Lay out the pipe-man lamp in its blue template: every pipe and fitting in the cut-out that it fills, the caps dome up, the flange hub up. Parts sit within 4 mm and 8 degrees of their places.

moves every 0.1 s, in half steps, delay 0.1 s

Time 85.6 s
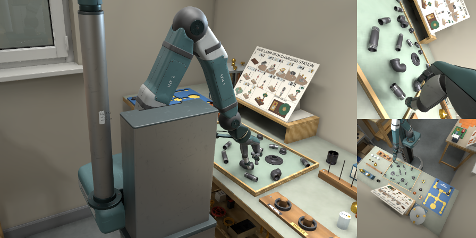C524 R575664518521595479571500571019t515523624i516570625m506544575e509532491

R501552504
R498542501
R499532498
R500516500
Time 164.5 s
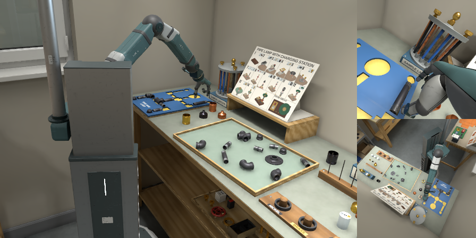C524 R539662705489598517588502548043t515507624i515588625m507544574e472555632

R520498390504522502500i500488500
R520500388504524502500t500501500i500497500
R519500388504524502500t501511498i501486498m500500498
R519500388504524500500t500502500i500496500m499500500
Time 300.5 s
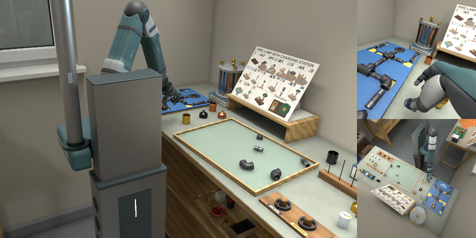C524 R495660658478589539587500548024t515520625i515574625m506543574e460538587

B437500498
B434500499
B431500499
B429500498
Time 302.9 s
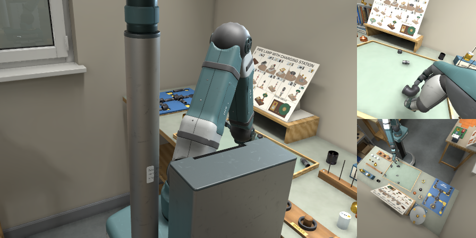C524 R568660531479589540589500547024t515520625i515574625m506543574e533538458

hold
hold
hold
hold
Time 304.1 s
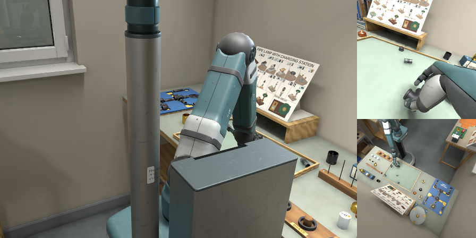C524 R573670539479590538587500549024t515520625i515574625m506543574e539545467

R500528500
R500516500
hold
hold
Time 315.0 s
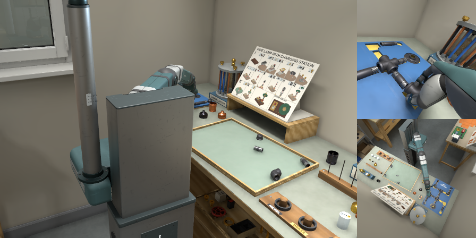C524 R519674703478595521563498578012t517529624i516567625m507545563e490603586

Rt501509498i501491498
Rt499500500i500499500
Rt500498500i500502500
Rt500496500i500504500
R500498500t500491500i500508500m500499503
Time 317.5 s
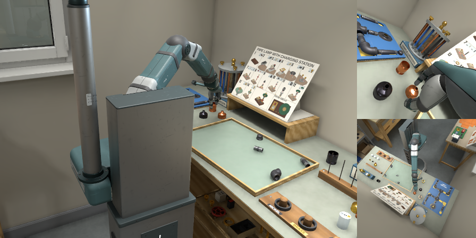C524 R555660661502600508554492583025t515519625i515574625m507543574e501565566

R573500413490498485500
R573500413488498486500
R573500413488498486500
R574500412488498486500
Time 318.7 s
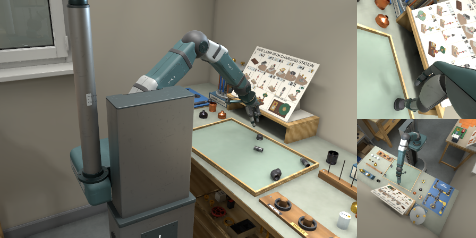C524 R599660609529595486549498587025t515519625i515574625m507543574e516558546

R515500481
R503500495
hold
hold
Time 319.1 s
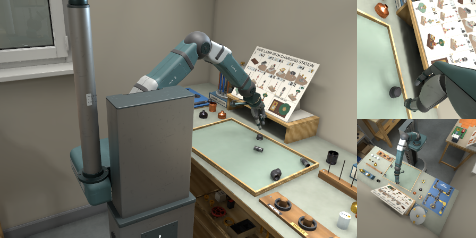C524 R603660604531594483548500587025t515519625i515574625m507543574e518558544

R500524497
R499548498
R499556498
R500550500
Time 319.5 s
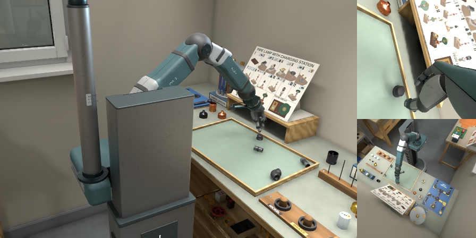C524 R603665603531594483549500587025t515519625i515574625m507543574e520560545

R499542498
R500532500
R500518500
hold
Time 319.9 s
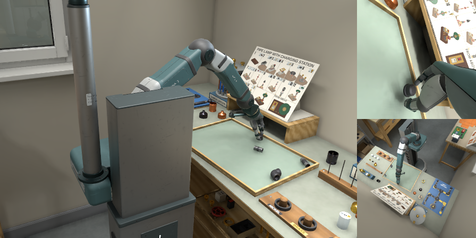C524 R603674603531594483549500587025t515519625i515574625m507543574e522565547

hold
hold
Rt500506500i500495500
hold
Rt500506500i500495500
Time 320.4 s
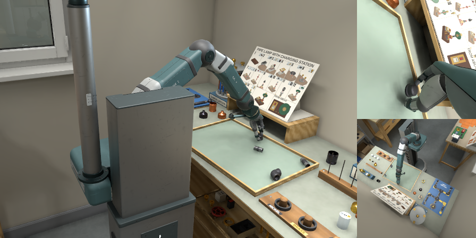C524 R603675603531594483549500587023t515520625i515574625m507543574e523566547

Rt500505500i500495500
Rt500505500i500495500
Rt500502499i501498499
Rt500506498i501494498m500500499
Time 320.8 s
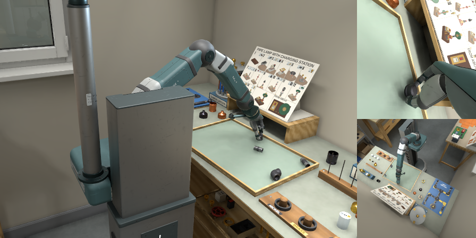C524 R603675603531594483549500587015t515526625i515569626m507543574e523565547

Rt501510497i502490497m500500497
Rt501512497i501489498
Rm500500497
Ri501489497m500500497
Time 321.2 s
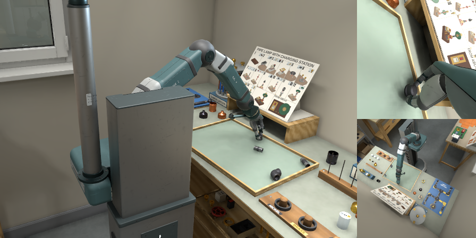C524 R603675603531594483549500587013t515528624i515568625m507543571e523566547

Ri501493498m500500497
Rt500501500i500499500m500500497
Rt499484503i499514503m499500506
Rt499482503i499516503
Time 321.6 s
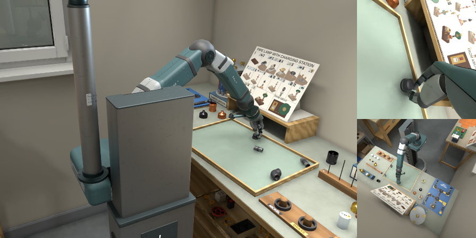C524 R603675603531594483549500587000t516537622i516559623m507543568e523565547

hold
hold
hold
hold
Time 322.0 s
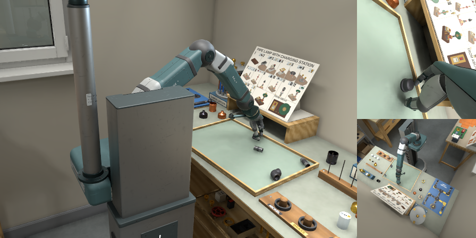C524 R603675603531594483549500587024t515520625i516574626m506543575e523565547

hold
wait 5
R500476500
R498452501
R492436512500498500500
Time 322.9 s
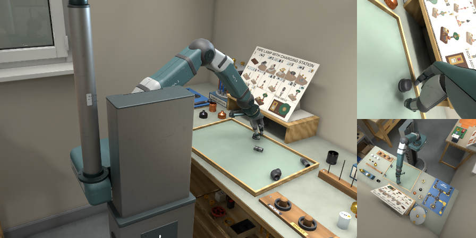C524 R603672604531594483549500587024t515519625i516574626m506543575e522565547

R483434526500496500500
R470452550500490500500
R455476571500486500500
R448494583500484500500
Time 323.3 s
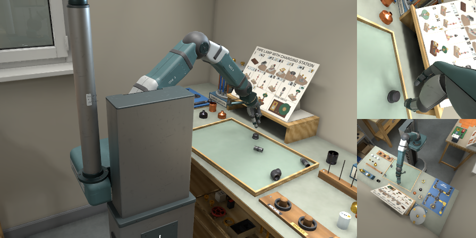C524 R598660611532594485544500590024t515519625i516574626m506543575e517558546

R446500584500484500500
R451500577500486500500
R454500572500486500500
R459500565500488500500
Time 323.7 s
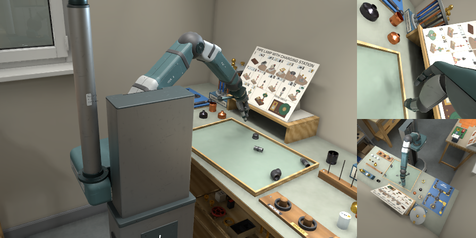C524 R587660628533594488534500594024t515519625i516574626m506543575e513560553

R464500553500490500500
R478500532
hold
hold
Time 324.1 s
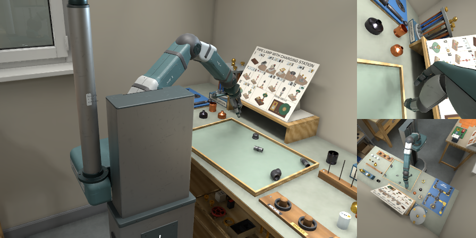C524 R582660637534594490528500596024t515519625i516574626m506543575e510562557

hold
R498500501500500500500
B499500500
B491500500
B477500500
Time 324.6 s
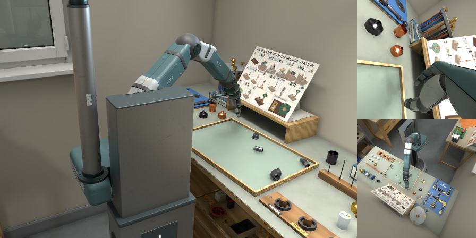C524 R582660637534594490528500596024t515519625i516574626m506543575e510562557

B461500500
B450500500
R500498497 B445500500
B447500499
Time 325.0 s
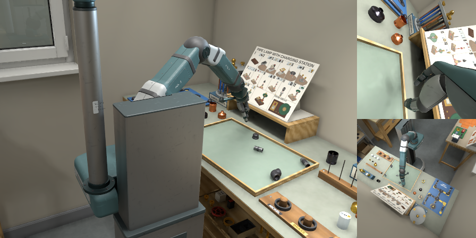C524 R590660622534594490528500596024t515519625i516574626m506543575e517562545

B455500499
B468500500
B484500500
hold
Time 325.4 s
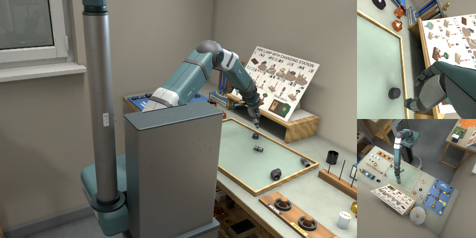C524 R599660606534594490528500596024t515519625i516574626m506543575e527562528

hold
hold
hold
hold
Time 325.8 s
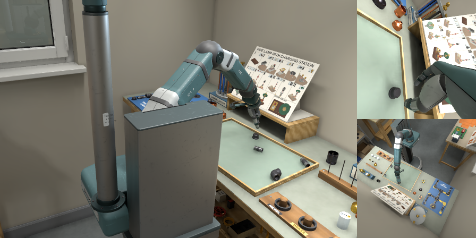C524 R599660606534594490528500596024t515519625i516574626m506543575e527562527

hold
hold
hold
R499524498
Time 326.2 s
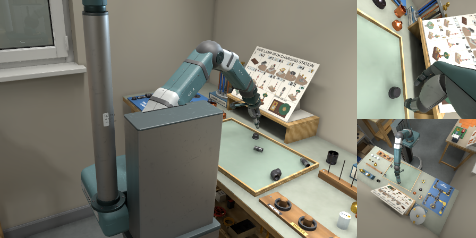C524 R599660606534594490528500596024t515519625i516574626m506543575e527562527

R497548500
R497558500
R500550500
R500542500
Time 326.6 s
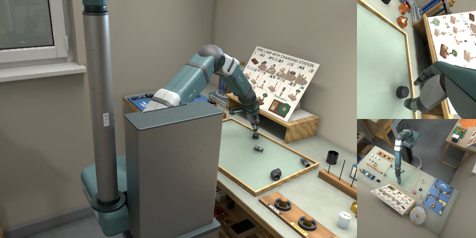C524 R598669606534594490528500596024t515519625i516574626m506543575e529566529

R500532500
R500518500
hold
R499500498
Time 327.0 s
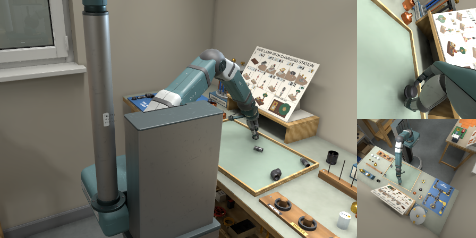C524 R599675606534594490528500596024t515519625i516574626m506543575e530570531

hold
Rt500507500i499494500
hold
Rt500507500i500493500
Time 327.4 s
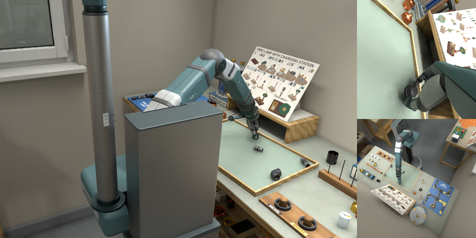C524 R598675606534594490528500596020t515522625i515571626m506543575e530570531

Rt500506500i500493500
Rt500501499i500497499
Rt500506498i501493498m500500499
Rt501511497i502489497m500500497
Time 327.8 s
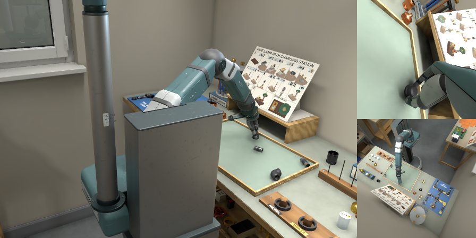C524 R598675606534594490528500596015t515525625i515568626m506543575e530570531

Rt501515496i502486496
Rm500500497
Rm500500497
Rm500500497
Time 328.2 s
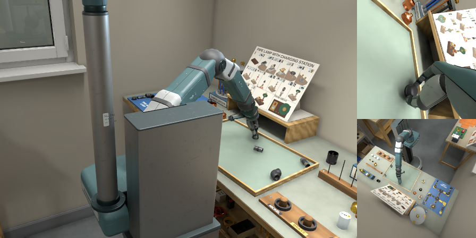C524 R598675606534594490528500596013t515527624i515566625m506544571e530570531

Rm500500497
hold
R500496500t501513497m500500497
R500480500
R500462503m500500497
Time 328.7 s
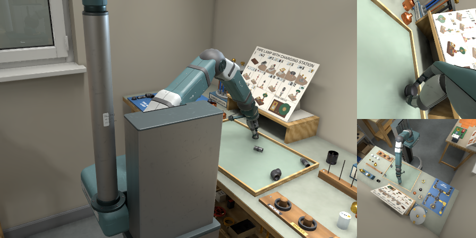C524 R598674606534594490528500596013t515527624i515566625m506544567e530570531

R501444510499496498500
R503436521499492496500m500501497
R507448547496484490500
R510468569494478487500
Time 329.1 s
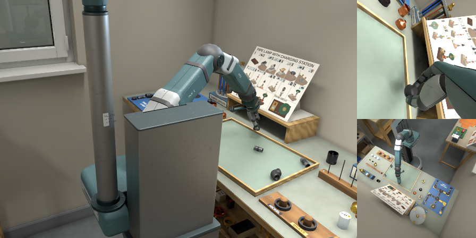C524 R599663610537593491524500597013t516527624i515566625m506544564e528565529

R509488574492476485500
R508498567494480487500
R503500540498488491500
hold
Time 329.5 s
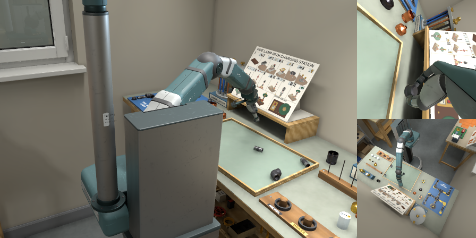C524 R601660624546588493509504600014t516527624i515566625m506545563e528574535

R498498501
hold
hold
B504500500
B510500500
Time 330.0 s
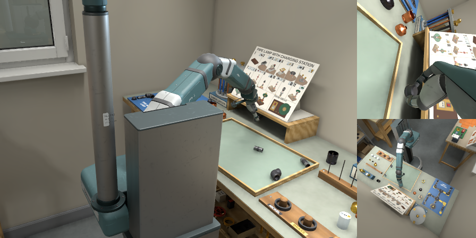C524 R601660625547588493508503600014t516527624i515566625m506545563e528575536

B518500500
B525500500
B532500501
B538500501
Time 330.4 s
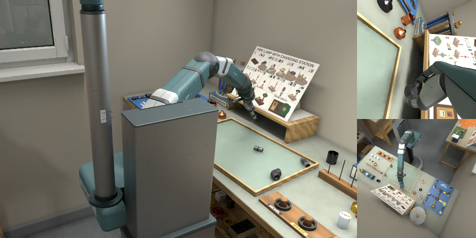C524 R598660631547588494508503600014t516527624i515566625m506545563e525575542

B544500501
B550500500
B556500501
B560500501
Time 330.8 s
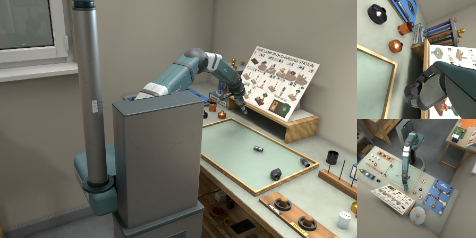C524 R589660647547588494508503600014t516527624i515566625m506545563e516575558

B564500501
R500500500 B568500501
B571500501
B572500501
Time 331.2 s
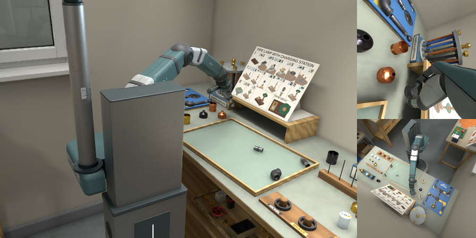C524 R575660670547588494508503600014t516527624i515566625m506545563e503575581

B573500501
B574500501
B574500501
B573500501
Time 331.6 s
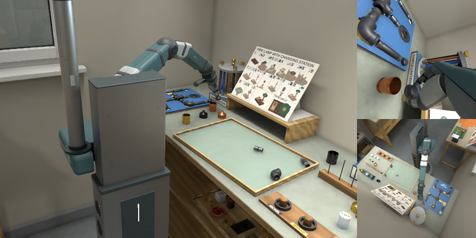C524 R559660698547588494507503600014t516527624i515566625m506545563e487575608

B571500501
B569500501
B565500501
B561500501
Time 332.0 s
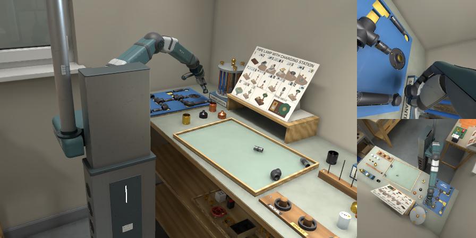C524 R544660725547588494507503600014t516527624i515566625m506545563e472575635

B557500501
B552500501
B547500501
B540500501
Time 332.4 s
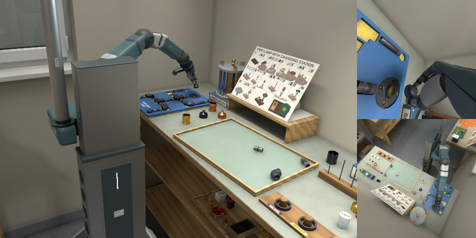C524 R531660746547588494507503600014t516527624i515566625m506545563e459575656

B534500500
B527500500
B520500500
B513500500
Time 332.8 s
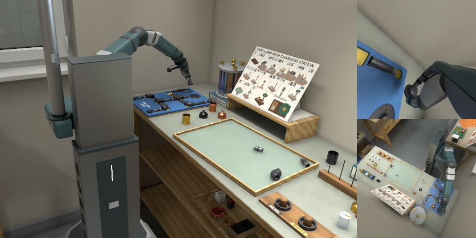C524 R523660760547588494507503600014t516527624i515566625m506545563e452575669

hold
hold
hold
hold
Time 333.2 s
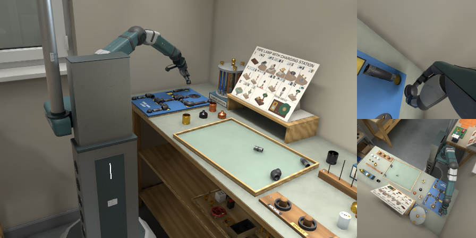C524 R522660763547588494507503600014t516527624i515566625m506545563e450575672

hold
hold
hold
R494504521500496500500
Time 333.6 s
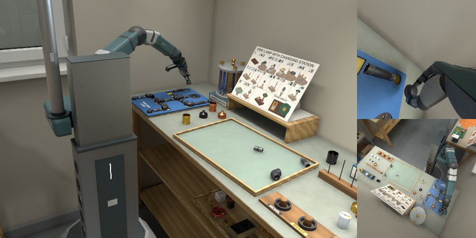C524 R522660762547588494507503600014t516527624i515566625m506545563e450575672

R488512542499494498500
R490528540499494498500
R495542525
R496546511
